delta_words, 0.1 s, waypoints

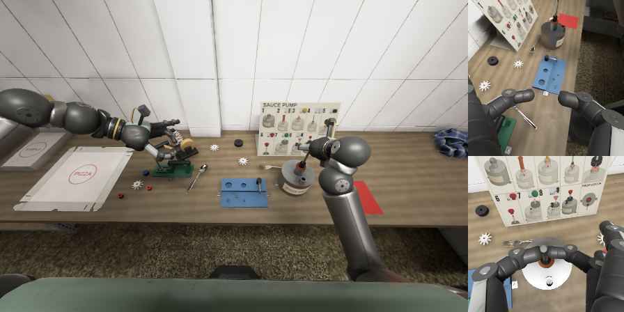R 302 438 420, 10 69 72, 99 -3 -11, 4, tips 0 -14 129, 23 78 145, 0 8 130, -23 78 145. L -185 363 353, 79 59 17, 21 0 -98, 29, tips 0 25 129, 23 -101 130, 0 -22 131, -23 -103 129. Base. Camera 1560, 0 76 65, 100 0 0

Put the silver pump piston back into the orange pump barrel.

R right 1 down 3 away 1 tipaway 0 close 4t500514491i500500500m500478483r500500500 L left 1 open 1t500501500i500499499m500500500r500501501 B500500500
